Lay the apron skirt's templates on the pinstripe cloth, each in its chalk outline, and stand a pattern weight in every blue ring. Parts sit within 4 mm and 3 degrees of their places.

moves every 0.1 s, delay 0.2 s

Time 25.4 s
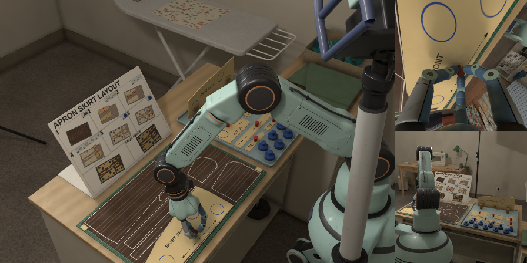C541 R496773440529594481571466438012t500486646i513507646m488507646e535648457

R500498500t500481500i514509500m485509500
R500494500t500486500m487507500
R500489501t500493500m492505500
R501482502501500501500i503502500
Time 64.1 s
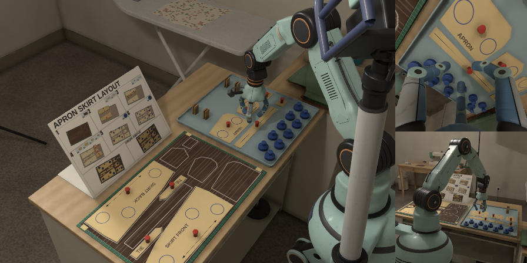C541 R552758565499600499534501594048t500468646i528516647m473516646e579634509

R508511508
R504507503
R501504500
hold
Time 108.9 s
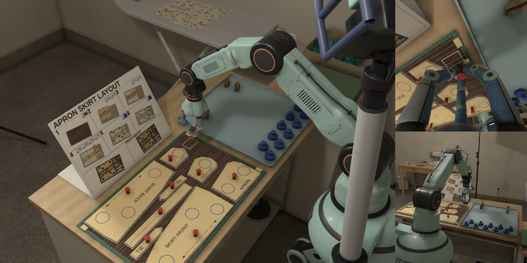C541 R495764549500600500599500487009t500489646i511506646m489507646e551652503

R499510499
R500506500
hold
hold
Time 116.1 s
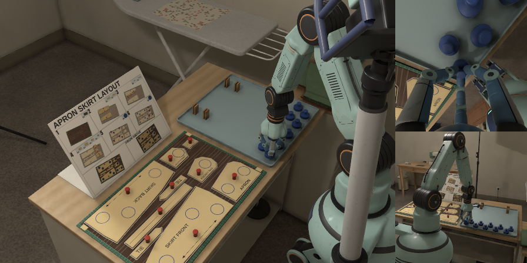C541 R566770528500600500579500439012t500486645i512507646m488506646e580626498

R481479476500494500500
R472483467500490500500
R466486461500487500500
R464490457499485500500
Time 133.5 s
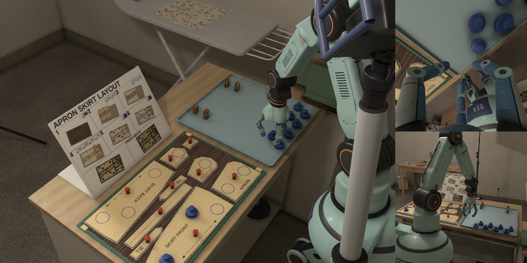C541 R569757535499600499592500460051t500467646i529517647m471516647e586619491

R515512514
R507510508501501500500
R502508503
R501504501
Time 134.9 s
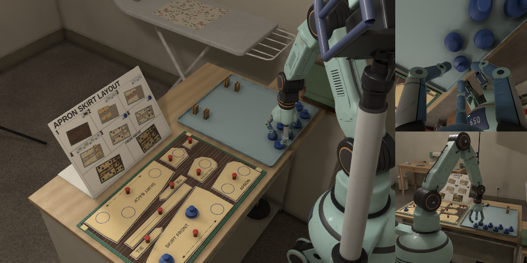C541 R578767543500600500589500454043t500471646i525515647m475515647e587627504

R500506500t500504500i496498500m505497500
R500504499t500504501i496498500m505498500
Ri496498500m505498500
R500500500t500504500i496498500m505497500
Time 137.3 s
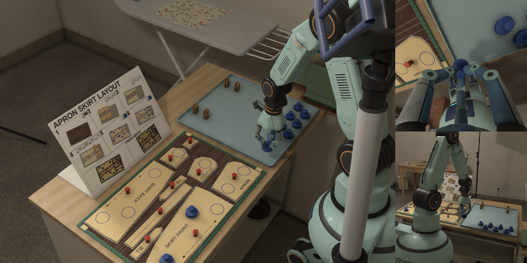C541 R561757523500600501600500509011t500486646i512506646m489507646e584618486

R476498472499467501500
R478499473499468501500
R478499473499468500500
R476499472499467500500
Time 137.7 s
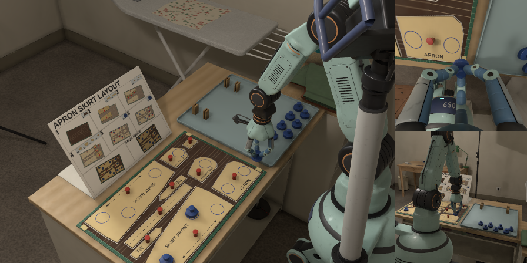C541 R550756510500600501582499557011t500486646i512506646m489507646e580617480

R476500472499468501500
R476501472499468501500
R475501471499467500500
R473501469499467500500
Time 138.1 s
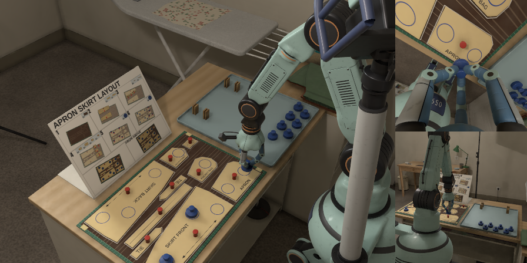C541 R539756497500600501546499589011t500486646i512506646m489507646e577617476

R471502466499468501500
R471504466499470501500
R471506465499473500500
R473508469499479500500
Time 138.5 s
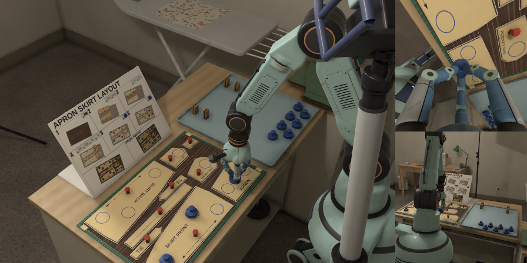C541 R528756483500600500497500600011t500486646i512506646m489507646e571619471

R476511474500485501500
R483514481500491501500
R491515489
R496514495
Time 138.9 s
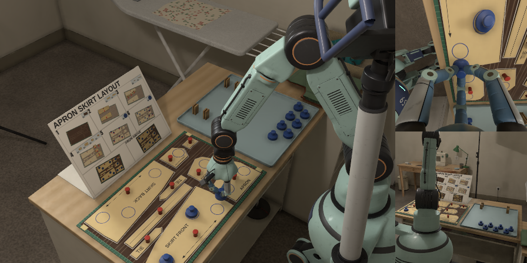C541 R516760469500600501464500593011t500486646i512506646m489507646e561623466

R499510499
R500505501
Ri480490487m519487487
R501500500
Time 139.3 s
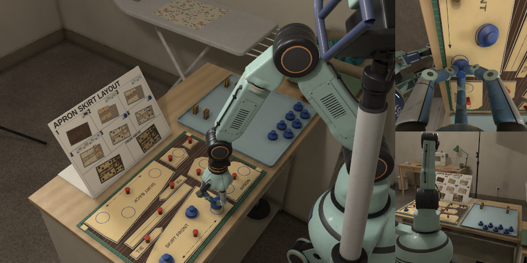C541 R513766466500600500461500592011t500486646i512506646m489507646e556627465

hold
hold
hold
R501504500
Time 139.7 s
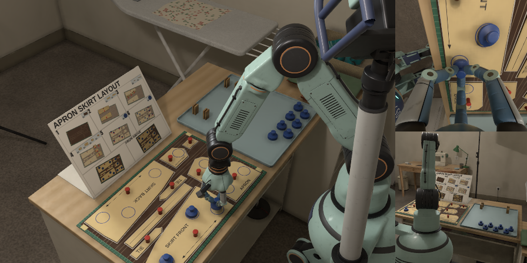C541 R513767466500600500462500592011t500486646i512507646m489506646e556627466

R501507499
R501508499
R501507499
R501505500
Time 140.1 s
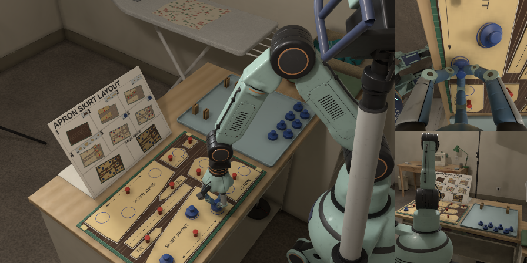C541 R514768466500600500462500592011t500486646i512507646m489506646e554628466

hold
hold
R500500500
hold
hold
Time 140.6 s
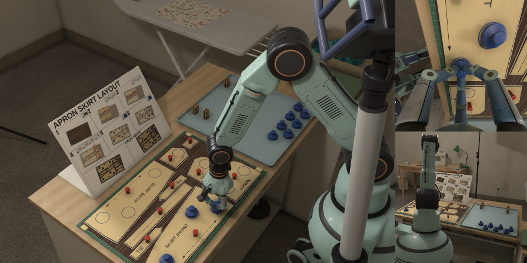C541 R514771466500600500462500592011t500486646i512507646m489506646e553630466

R500501500t500512494i485492491m515490491
Rt500504498i495497497m505497497
Rt500499500i501501500m499500500
R500500500t500497500i503502500m497502500
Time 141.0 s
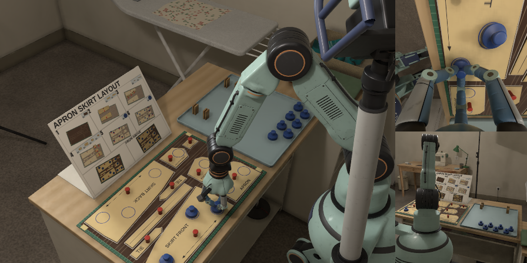C541 R514771466500600500462500592011t500486646i512507646m489506646e553630466

R500498500t500495500i504502500m496502500
R500496500t500483500i515509500m484509500
R500493500t500483500m484509500
R500489500t500488500m488507500
R501482501
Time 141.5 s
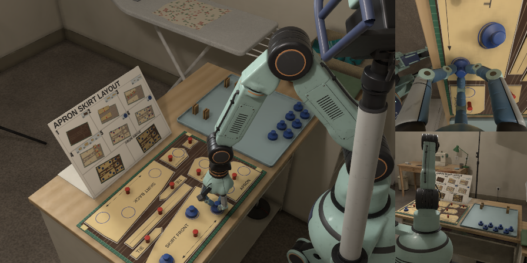C541 R514770466500600500462500592020t500482646i515509646m485508647e553629466

R503477504500501500500
R511478516500505500500
R519481528499509500500
R526485538499514499500
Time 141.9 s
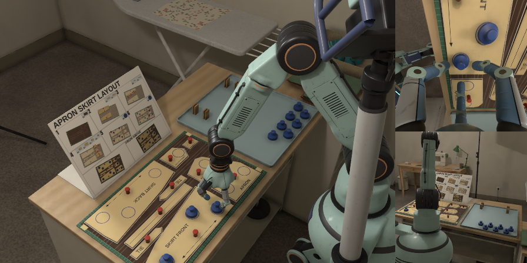C541 R514763467499600500462500593050t500467646i528516646m471516647e559625465

R530490545500518499500
R532493548501521499500
R532495548501523499500
R532497549501526500500
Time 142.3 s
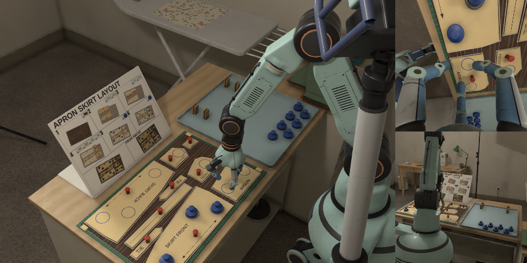C541 R525756483499600499482501598050t500467646i529517646m471516647e570619471

R532498550501528500500
R532499549501529499500
R532500550501529499500
R531501549501528499500
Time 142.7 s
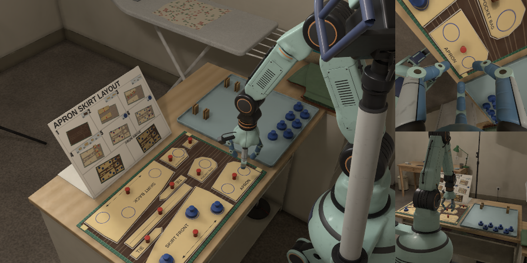C541 R539754504499600499520501598050t500467646i529517646m471516647e577617478

R532502550500527499500
R532504549500525499500
R530505548501522499500
R528506543501518499500
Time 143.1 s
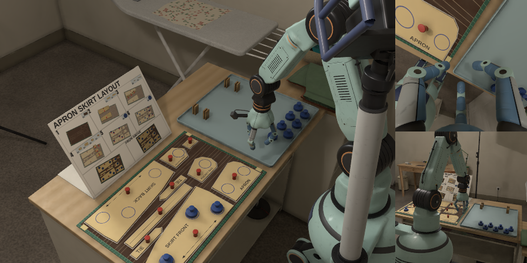C541 R553754526499600499559502581050t500467646i529517646m471516647e582619487

R526508539501515499500
R522509534501511499500
R517510528501508499500
R513511520501505499500
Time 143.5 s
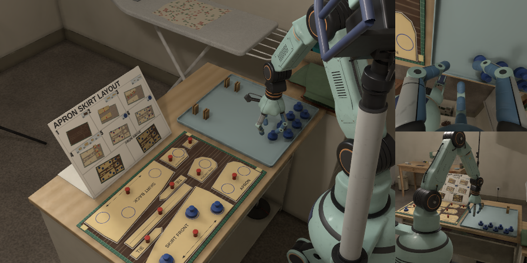C541 R566757545499600499579501561050t500467646i529517646m471516647e585623498

R509511514
R505509508501501500500
R502507504
hold
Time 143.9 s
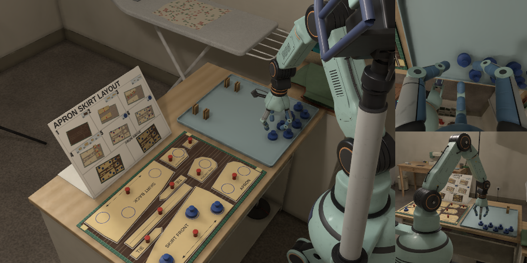C541 R572761555500600499584500554050t500467646i529517646m471516647e586628506

R500501500
hold
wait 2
R500506500t500505500i496498500m505497500
R501512499
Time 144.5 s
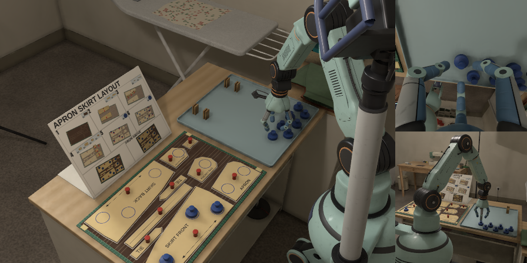C541 R573763556500600500584500554050t500467646i529517646m471516647e586629507

R501515500501499500500t500505500i496498500
R501515500t500505500i496498500m505497500
R500513499t500505500i496498500m505497500
R500510500t500505500i496498500
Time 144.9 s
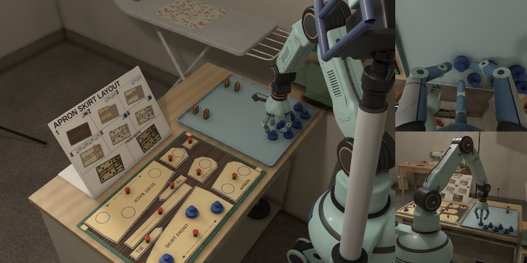C541 R573767556500600500584500554041t500472646i525515646m475514647e585631509

R500506500t500505500i496498500m505497500
R500503500t500505500i496497500m505497500
Rt500505500m505497500
Rt500505500i496497500m505497500
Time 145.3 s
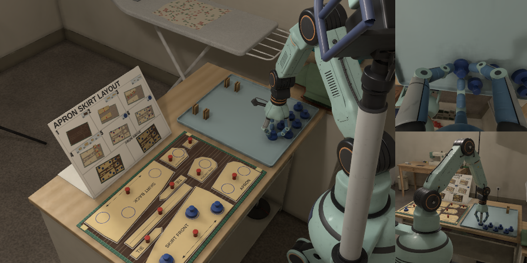C541 R573772556500600501584500554031t500478646i521513646m480511647e584634512

Rt500505500i496498500m505497500
Rt500505500i496498500m505497500
Rt500505500i496498500m505497500
Rt500499500i496498500m501500499
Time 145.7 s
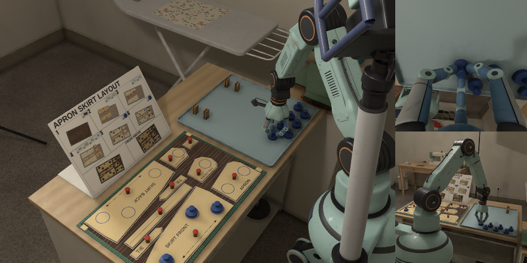C541 R573772556500600501584500555020t500483646i518510646m485508647e584634512

Rt500499500i496498500
R500499500t500503499i499499499m504498498
R500497500t500510496i492495495m512493494
R500492500t500514493i486492491m518490490
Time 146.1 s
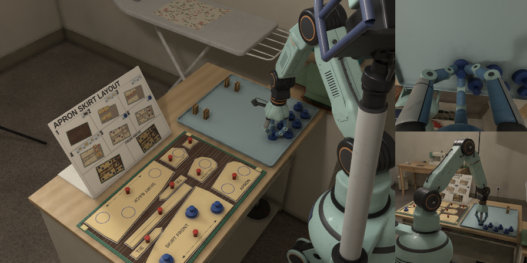C541 R573772556500600501584500555015t500484647i513508647m487508647e584634512

R500487500t500513494
R497480497501498500500m516490491
R491474494502496500500t500512494i485492491m517490490
R479475486501491501500t500514493i483490490m518489489
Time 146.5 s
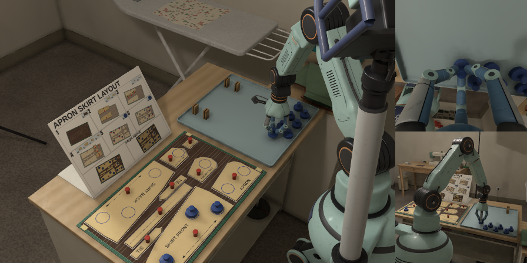C541 R573769556500600501584500555012t500487646i513508646m489507647e585632510

R466479478500485501500t500515492i481489489m520488487
R457483472500480501500t500516491i480489488m521487486
R452487469499476501500
R450490468498474501500
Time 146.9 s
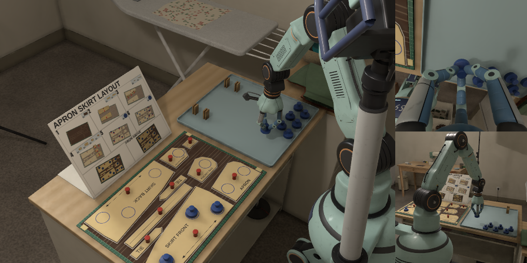C541 R564759550499600503575499566011t500487647i513507646m489507647e584625500

R448491468497472501500
R449493467497471500500
R448494467498470500500
R448495468498470501500
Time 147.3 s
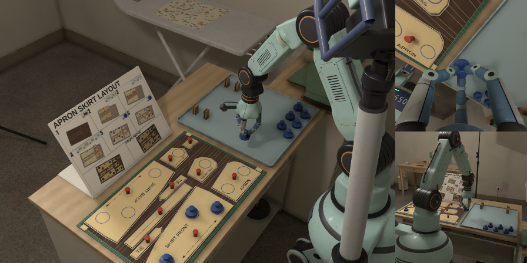C541 R539753534498600500540501592011t500487646i513507646m489507647e577623492

R448496468498470501500
R447497467499469501500
R448498467499469501500
R448498466499470501500m522488486
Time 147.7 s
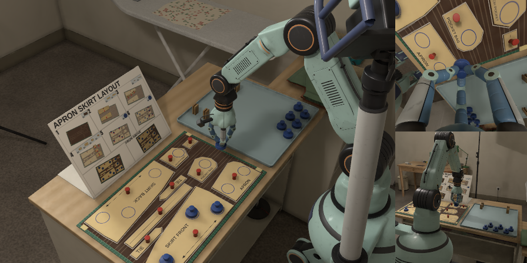C541 R517751519499600497495503600011t500487646i513507646m489507647e568625486

R447498467500470501500
R448499467500471501500
R448499467500473502500
R448500467501474503500
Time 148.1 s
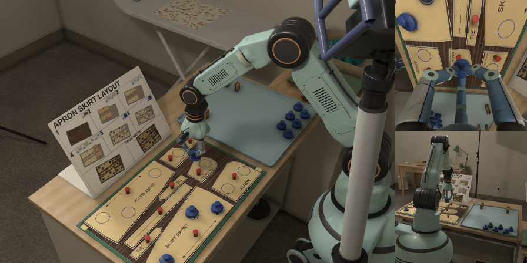C541 R494751504500600497451503587011t500487646i513507646m490507647e557631481

R448500467502474503500
R447501467502475503500
R447502467502477504500
R448503467503479505500
